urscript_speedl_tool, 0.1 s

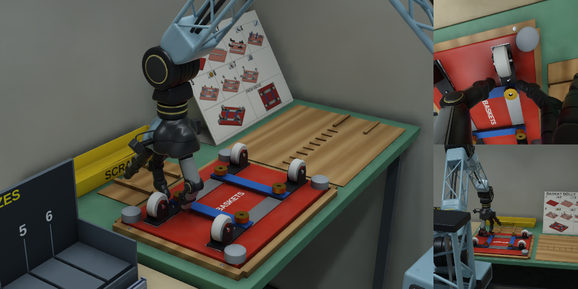R -80 636 1182, 1 100 0, -65 0 76, 40, tips 0 -33 176, 30 125 157, 0 31 178, -30 124 158. Base. Camera 695, 0 40 91, 100 -1 0

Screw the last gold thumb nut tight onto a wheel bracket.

speedl(in_tool([-0.121, 0.045, 0.000, 0.00, 0.00, 0.00]), a=5)
rq_move(189)
set_thumb([0.000, 0.000, 0.000])
set_index([0.000, 0.000, 0.000])
set_middle([0.000, 0.000, 0.000])
set_ring([0.000, 0.000, 0.000])
set_base([-0.001, 0.000, 0.01])
